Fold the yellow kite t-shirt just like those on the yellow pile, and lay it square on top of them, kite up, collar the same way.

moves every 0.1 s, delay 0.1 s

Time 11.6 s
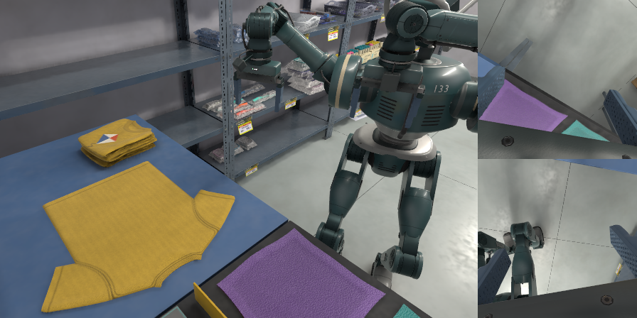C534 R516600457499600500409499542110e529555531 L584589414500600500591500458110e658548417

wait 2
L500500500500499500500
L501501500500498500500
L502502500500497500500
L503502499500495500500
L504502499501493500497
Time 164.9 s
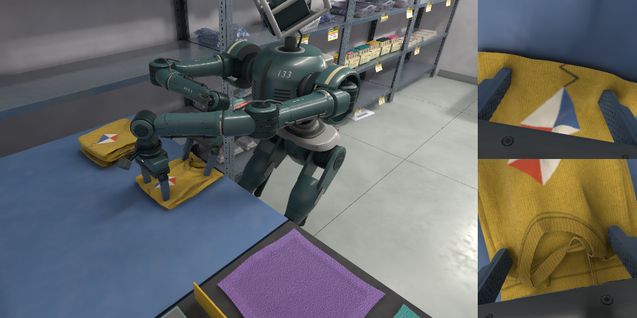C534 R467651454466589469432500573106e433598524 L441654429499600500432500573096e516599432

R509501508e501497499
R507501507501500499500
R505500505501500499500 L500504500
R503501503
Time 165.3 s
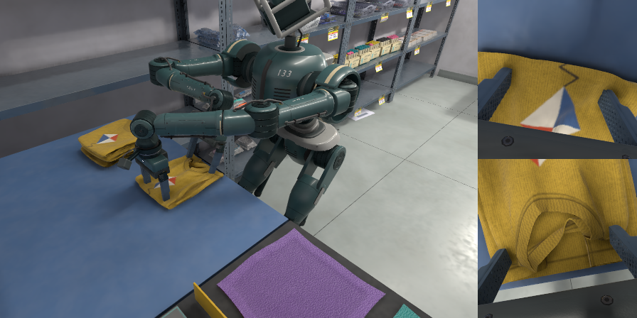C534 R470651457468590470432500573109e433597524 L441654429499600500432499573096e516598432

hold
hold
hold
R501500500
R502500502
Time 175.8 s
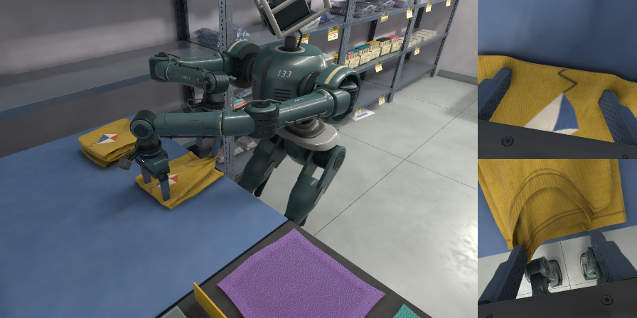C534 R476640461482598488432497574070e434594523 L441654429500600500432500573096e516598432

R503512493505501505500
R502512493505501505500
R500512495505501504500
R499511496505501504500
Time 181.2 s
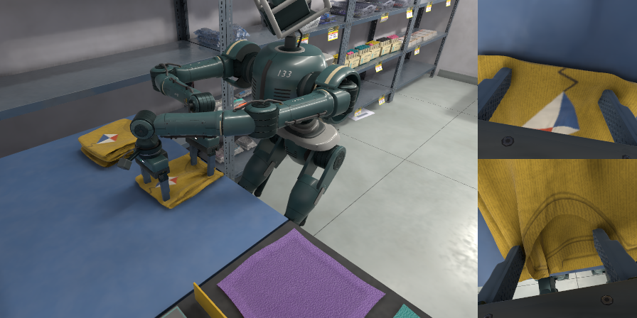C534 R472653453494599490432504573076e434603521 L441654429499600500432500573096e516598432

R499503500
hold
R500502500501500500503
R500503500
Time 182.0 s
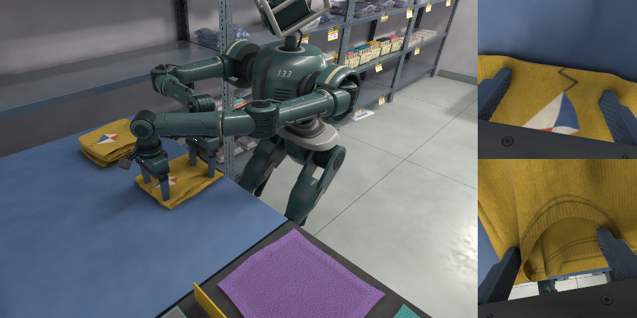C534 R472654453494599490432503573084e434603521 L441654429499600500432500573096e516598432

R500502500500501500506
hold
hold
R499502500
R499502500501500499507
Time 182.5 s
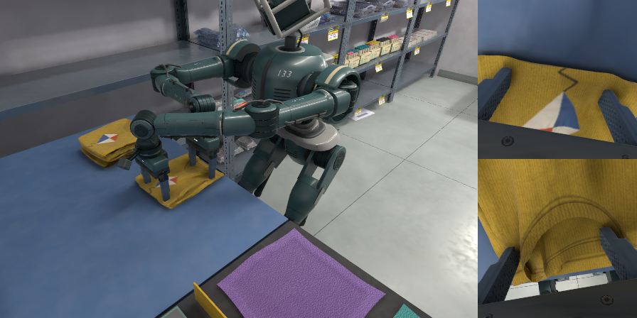C534 R472654453494599490432503573089e434603521 L441654429499600500432500573096e516598432

hold
R499502500500500500506
R500502500500500500500
hold
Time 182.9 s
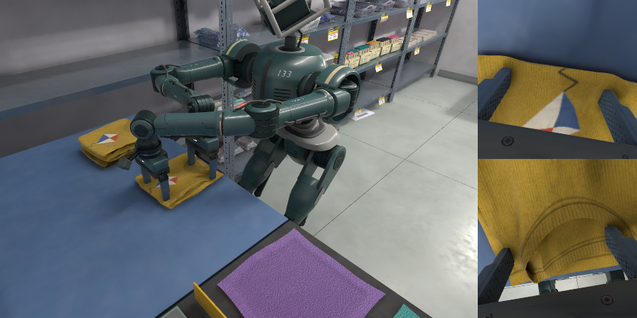C534 R472655453495599490432503573101e434604521 L441654429499600500432500573096e516598432

hold
R499502500500500500507
hold
hold
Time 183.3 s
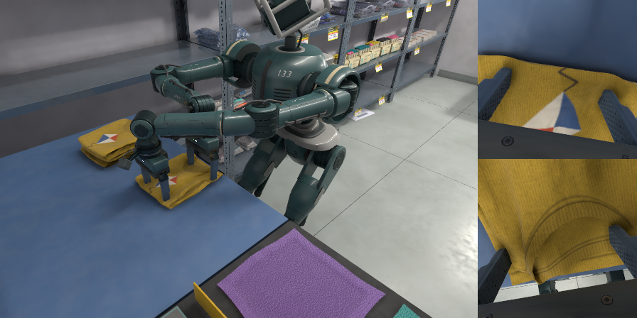C534 R472655453494599490432503573108e434604521 L441654429499600500432499573096e516598432

hold
R499502500
hold
hold
hold
hold
R500503500
hold
R500502500
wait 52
R499499499500500499500
R499495499500500499497
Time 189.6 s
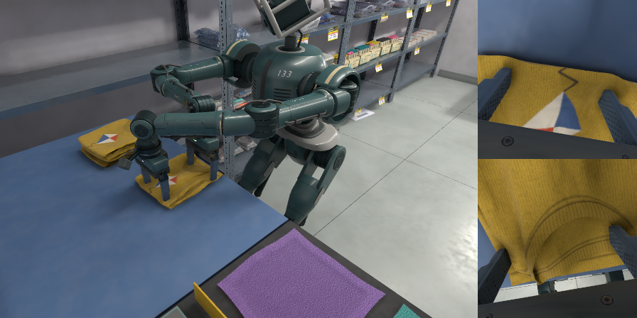C534 R472655453494599491432503573108e435604521 L441654429499600500432500573096e516598432

R499487499
R500480500499500499497
R500477502
R501477504
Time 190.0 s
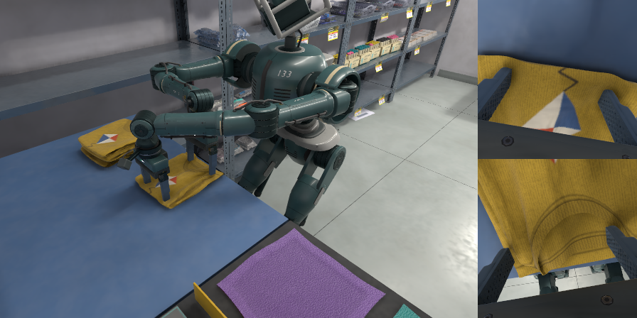C534 R472649453495599490432504573102e434602521 L441654429499600500432500573096e516598432

R501479505499500502500
R502480507498500504500
R504482511498500505500
R505483514498501505500
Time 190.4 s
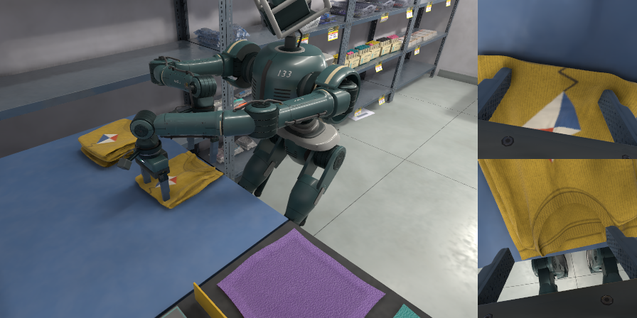C534 R472640456491599488432503573102e434597522 L441654429499600500432500573096e516598432

R507485516497501505500
R507487517497500504500
R506491514498500503500
R504494510499500502500
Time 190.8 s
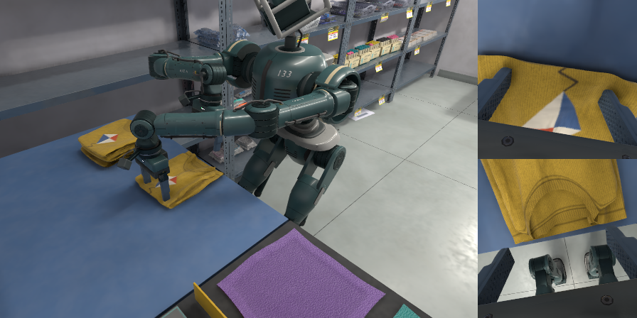C534 R475634463485598484432502573102e433592525 L441654429499600500432499573096e516598432

hold
R500500502
hold
hold
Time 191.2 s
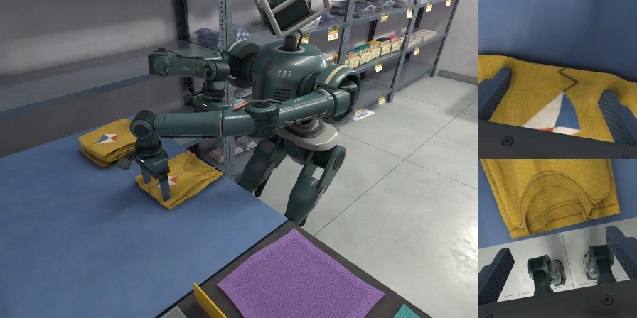C534 R476633465483597483432501573102e433591526 L441654429499600500432500573096e516598432

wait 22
L500503500
hold
L501502501
L502502502
L504502504
L506502505
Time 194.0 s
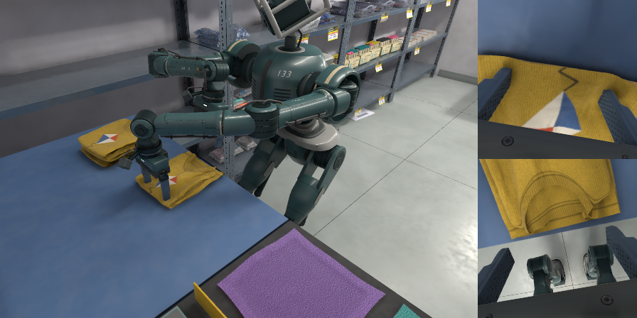C534 R476633465484597483432501573102e432591526 L441654429499600500432500573096e517598432

L508502507
L508502507
L508502507
L508502507
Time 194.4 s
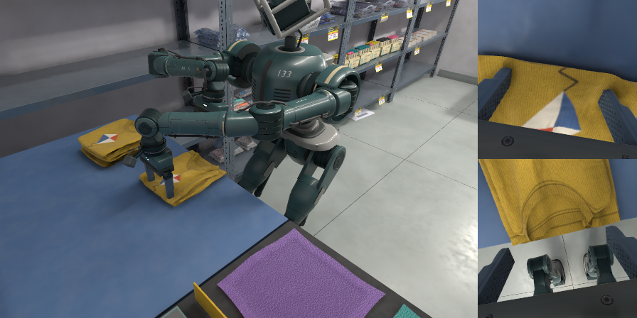C534 R476633465484597483432501573102e432591526 L444654432499600500432500573096e519598428

L509502508
L509502508
L508502507
L508502507
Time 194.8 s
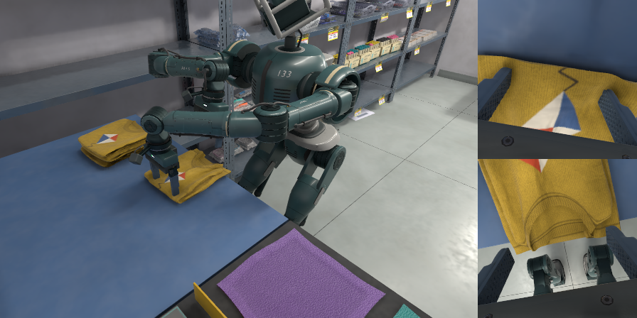C534 R476633465484597483432501573102e432591526 L447654435499600500432500573096e522597425

L509502507
L509502508
L508502508
L508502507
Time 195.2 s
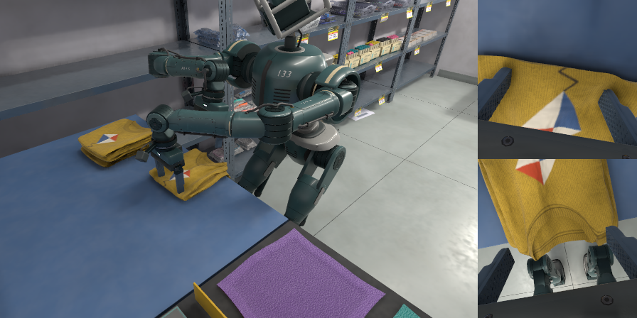C534 R476633465484597483432501573102e432591526 L450654437499600500432500573096e524597422

L507502506
L506502505
L504502504
L503502502
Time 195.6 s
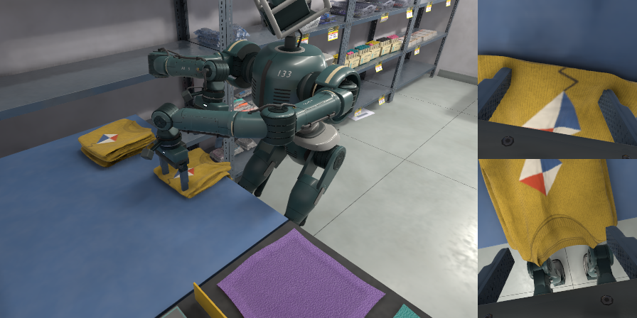C534 R476633465484597483432501573102e432591526 L453654440500600500432500573096e526596421

hold
L501502501
hold
hold
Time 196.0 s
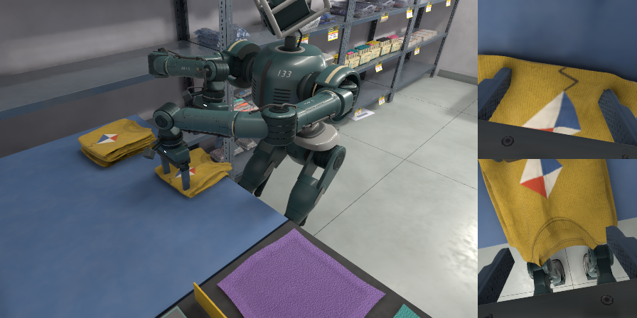C534 R476633465484597483432501573102e432591526 L454654440500600500432500573096e527596421

hold
hold
hold
hold
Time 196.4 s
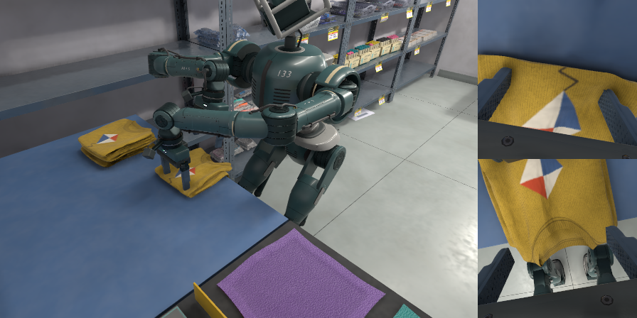C534 R476633465484597483432501573102e432591526 L454654441500600500432500573096e527596421

hold
hold
hold
hold
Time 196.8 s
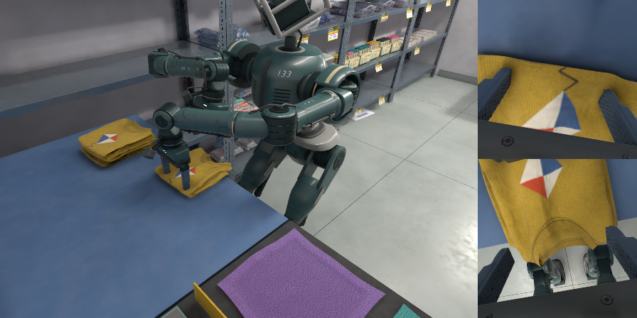C534 R476633465484597483432501573102e432591526 L454654441500600500432500573096e527596421

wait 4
R499499500500499501500
R497499501500498502500
R493498502501496504500
R490498504501494505500
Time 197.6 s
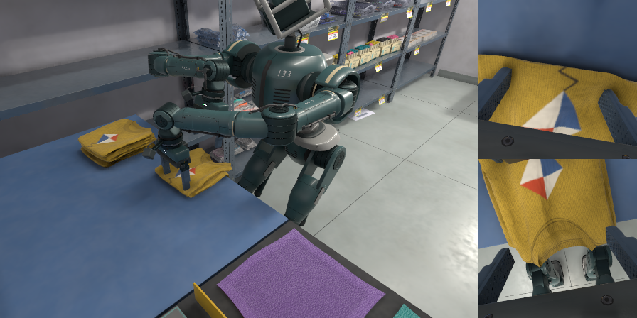C534 R475632465483597483431500572102e432591526 L454654441500600500432500573096e526596421

R486497505501491507500
R483496506501489509503
R480495506501487511500e497489513
R479494506501486512505e496490515
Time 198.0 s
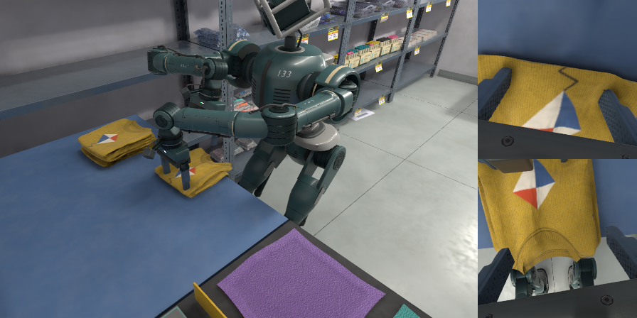C534 R470631467475595482423492563102e431589529 L454654441500600500432500573096e526596421

R479494506501485512500
R479496506501485512500
R479497505501485512500 L500502500499500500500
R480497504501485512500 L500502500499500501500
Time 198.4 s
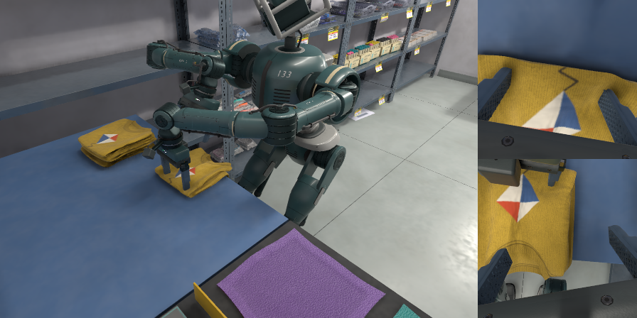C534 R461629469463590476414477546107e429586536 L454654441500600500432500573096e527596421

R481497503501485512500 L500502501498500502500
R482498503501486513500 L501501500497500503500
R482499502501486513500 L501501501496500504500
R482499501501485512500 L500501500496500505500
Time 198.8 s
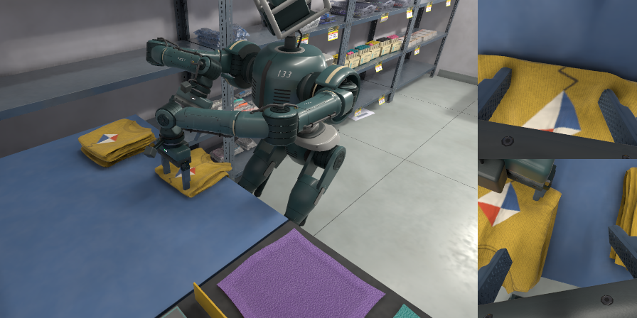C534 R453628471454583468412461526107e427586543 L454654441497600497432500573096e527596420

R482498500501485512500 L500501500495500506500
R482498499501485512500 L500501500494500506500
R482498498501485512500 L500501500494500506500
R482499498501485512500 L500501500494500506500
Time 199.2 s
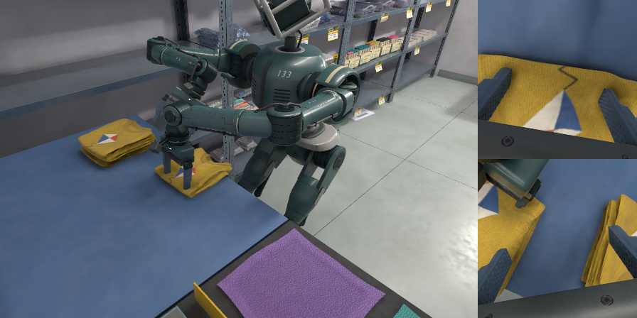C534 R445627471448574458417445507107e426586551 L454654441489599490432500573096e530595418

R482499497501485512500 L500500500493500507500
R482499496500485512500e500501522 L500500500493500507500
R483499495500485512500e501501520 L500501500493501507500
R484498494501485512500 L501501500494501507500
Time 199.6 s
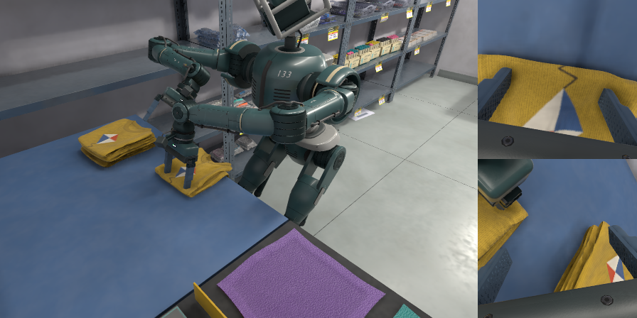C534 R438627469446565447428431489107e425588560 L454653441479596481432500573096e532593417

R484499494501485512500 L500501500494500507500
R484499493501486512500 L500501501494500506500
R486500494501487511500 L500500501495500505500
R488499493501488510500 L500500500496500505500
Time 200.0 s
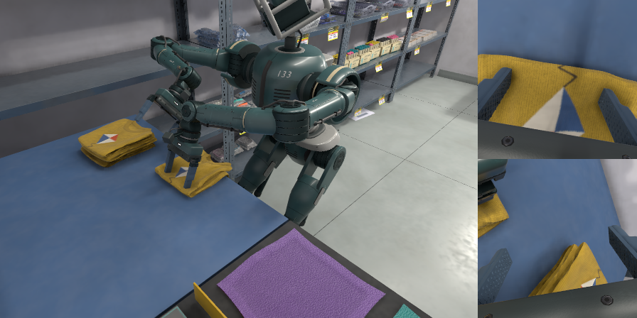C534 R431626467447556436446420475107e425590568 L454653441470591472432500573096e533592416

R490499494500490508500 L500501500496500504500
R493499496500492506500 L500501501497500504500
R495500497500495504500 L500501500498500503500
R497500498500497503500
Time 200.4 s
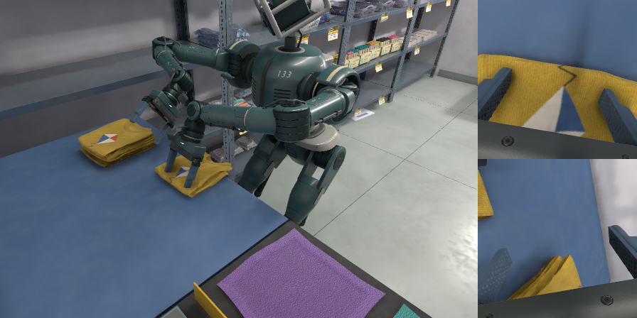C534 R427626464451550428461414467107e425591572 L454653441465588467432500573096e533591415

L500501500499500500500
hold
R500500500
hold
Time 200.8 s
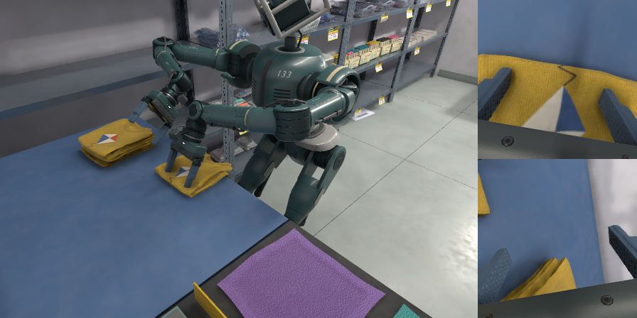C534 R426625464452549427464413466107e425592573 L454653441463587466432500573096e533591415

hold
hold
hold
R500499500
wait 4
L500502499
hold
L500503499
hold
hold
hold
L499502499
B499500500
L498502498 B497500500
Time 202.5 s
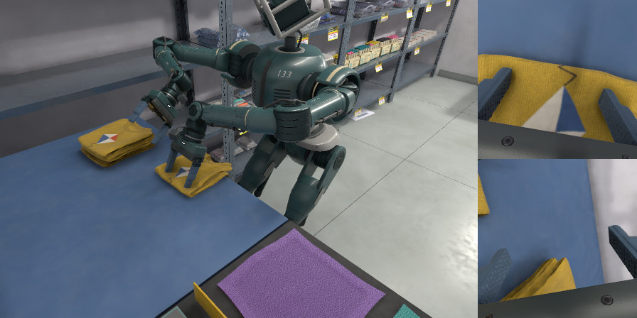C534 R426625464452549427464413466107e425592573 L454653441463587466432500573096e534591415

L497502496 B496500500
L496502496 B495500500
L495503495 B494500500
L494502494 B492500500
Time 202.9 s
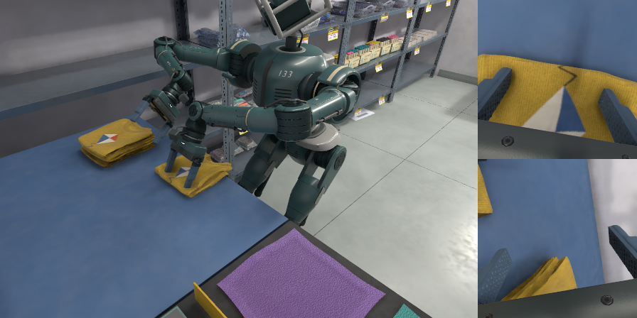C534 R427625465452549427464413466107e427592574 L454653441463587466432500573096e534591416

L493502493 B491500500
L492503492 B489500499
L491503491 B488500499
L491502491 B488500500
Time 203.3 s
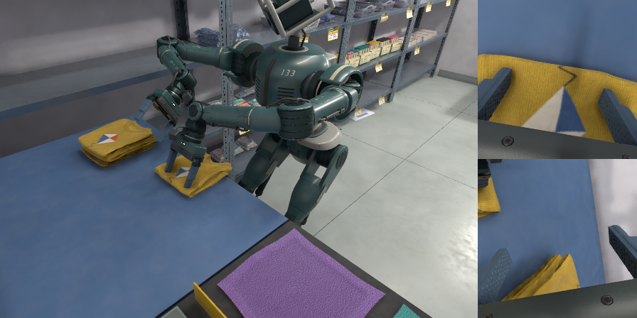C534 R430625467452549427464413466107e429592577 L454653441463587466432500573096e536592419

L490503491 B487500500
L489503490 B486500500
L489502489 B485500499
L489503488 B484500499
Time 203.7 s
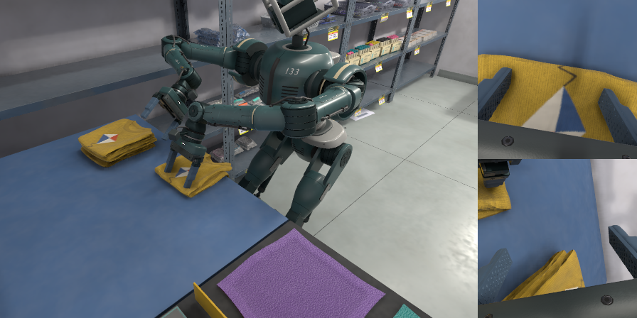C534 R434625471452549427464413466107e433592581 L454653441463587466432500573096e539593424

L488503488 B484500499
L488502488 B483500500
L487503488 B483500500
L487502488 B483500500
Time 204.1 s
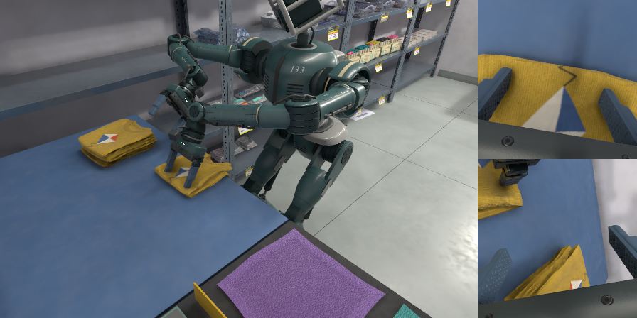C534 R439625476452549427464413466107e438592586 L454653441463587466432500573096e542594430

L487503488 B483500499
L487503488 B483500499
L487502487 B482501500
L487503487 B482501500
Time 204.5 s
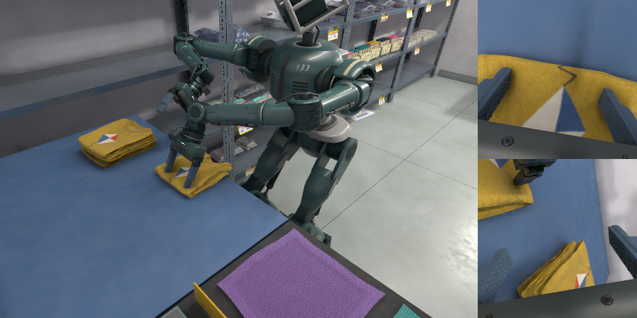C534 R444625481451549427464413466107e444592591 L453653441463587466432500573096e545596437

L488503488 B483500500
L488503488 B484500499
L488503488 B484500499
L489503489 B484500500
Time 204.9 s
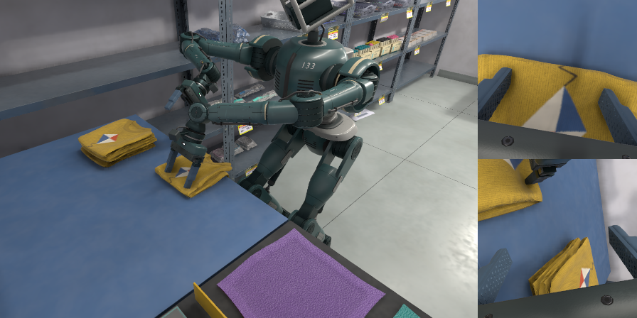C534 R449625486451549427464413466107e449592596 L453653441463587466432499574096e547597444

L490503490 B485500500
L490503490 B486500500
L491503490 B487500499
L491503491499499499500 B488500500
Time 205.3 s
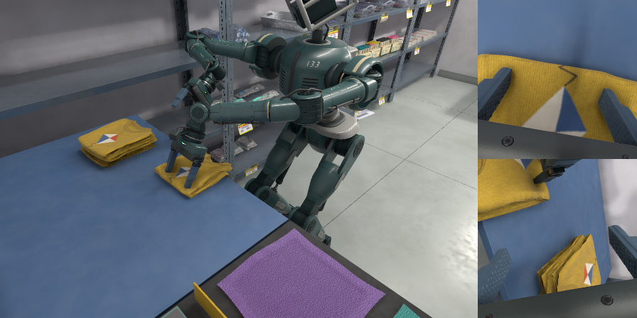C534 R454625491451549428464413466107e454592600 L454653441463587467432499574096e549599452

L492503492 B489500500
L493503493 B490500500
L494503493 B491500499
L495503494500500500497 B492500500
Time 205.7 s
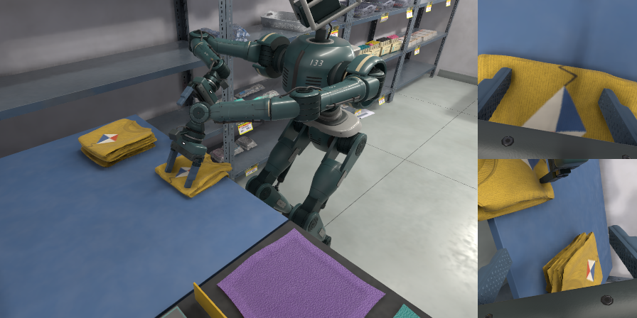C534 R458625494451549428464413466107e458592603 L454653441463586466432500573096e549600459

L496503495500500500490 B494500500
L497503496 B495500500
L497503498500500499509 B496500500
L498503498
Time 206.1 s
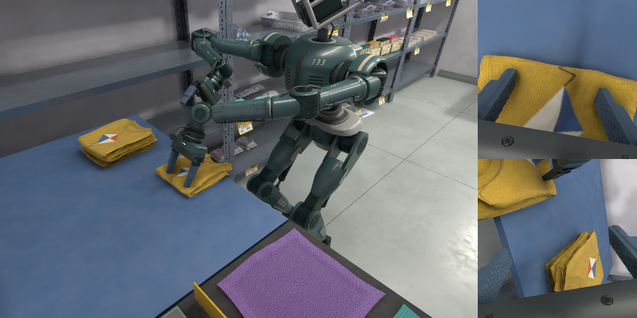C534 R460625496451549428463413466107e460592605 L454653441463586466432500573086e549601463

L499503499
hold
hold
hold
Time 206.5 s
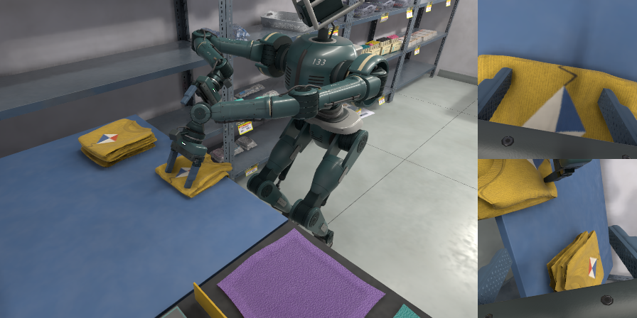C534 R460625496451549428464413466107e460592606 L454653441463586466432500573095e549601465

hold
hold
hold
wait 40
R503504500499500501500
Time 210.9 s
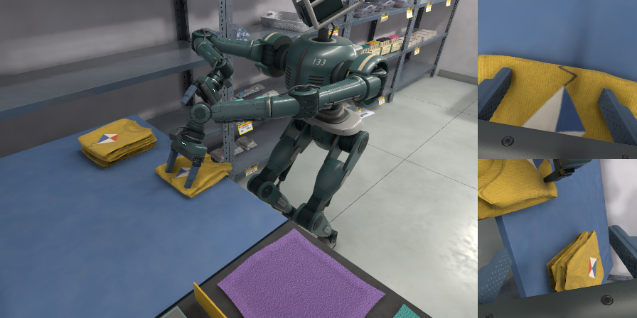C534 R460625496451549428464413466107e460592606 L454653441463586466432500573095e549601465

R506509501497500503500
R511517502495500506500
R516522503493499508500
R518525501492499509500
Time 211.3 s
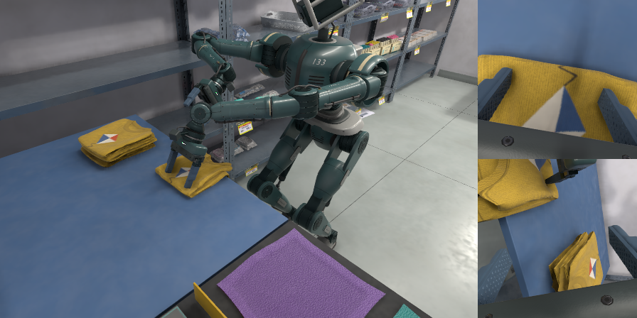C534 R462629497449544426468410470107e460595605 L454653441463586466432500573095e549601465

R517527499491499509500
R516528496491500509500
R515527493491500509500e499528479
R514527492491500509500
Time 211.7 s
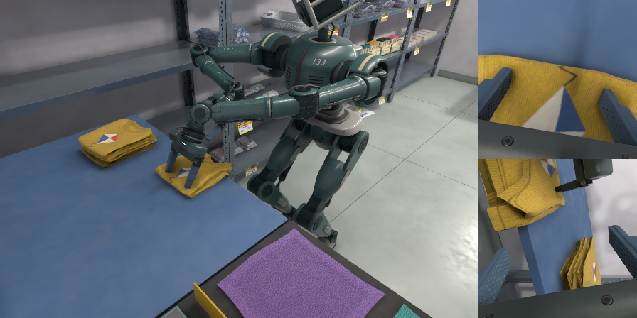C534 R470640497445527421480404481107e459607600 L454653441463586466432500573095e549601465

R513528491492499510500
R512528490492499510500
R511526490492500509500
R508521492494500506500
